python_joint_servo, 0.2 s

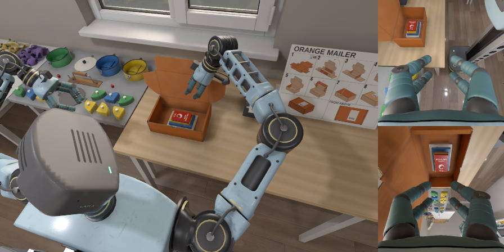R joints 105 29 -90 72 -59 82 44, 550 -55 237, 0 47 -88, -100 0 0, 34, tips 19 -25 131, 19 25 131, -19 25 131, -19 -25 131. L joints 134 94 -111 103 -43 101 -157, 362 340 260, -1 -71 -71, -100 0 1, 35, tips 18 25 131, 19 -25 131, -19 -26 131, -19 26 131. Torso joints 612. Base. Camera -9 -245 821, 54 22 -81, 28 -96 -7
right.servo_j([1.840, 0.513, -1.569, 1.259, -1.037, 1.425, 0.770])
right.gripper.move(0.034)
right.move_thumb(0.019, -0.025, 0.131)
right.move_index(0.019, 0.025, 0.131)
right.move_middle(-0.019, 0.025, 0.131)
right.move_ring(-0.019, -0.025, 0.131)
left.servo_j([2.342, 1.648, -1.936, 1.791, -0.743, 1.754, -2.738])
left.gripper.move(0.035)
left.move_thumb(0.018, 0.025, 0.131)
left.move_index(0.019, -0.025, 0.131)
left.move_middle(-0.019, -0.026, 0.131)
left.move_ring(-0.019, 0.026, 0.131)
torso.move(0.612)
base.move(0.000, 0.000, 0.000)

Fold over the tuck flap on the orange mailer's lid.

right.servo_j([1.728, 0.681, -1.431, 1.229, -0.867, 1.385, 0.585])
right.move_thumb(0.019, -0.026, 0.131)
right.move_index(0.019, 0.026, 0.131)
right.move_middle(-0.019, 0.026, 0.131)
right.move_ring(-0.019, -0.026, 0.131)
left.servo_j([2.256, 1.450, -1.979, 1.644, -0.706, 1.623, -2.820])
base.move(0.000, 0.000, -0.001)
